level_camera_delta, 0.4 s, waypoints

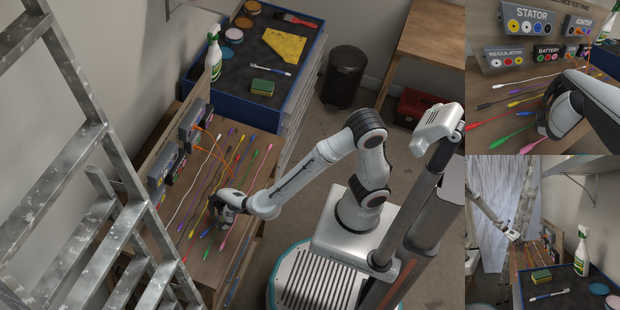R 23 1688 1006, -37 91 -17, -40 0 92, 10, tips 24 44 154, 25 90 156, 9 62 105, -14 57 94, -30 56 85. Base. Camera 1737, 4 79 61, 100 -5 0

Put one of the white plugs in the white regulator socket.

R500508485500494502501t500499500i500500500m500500500r500500500l500500500 B500500500
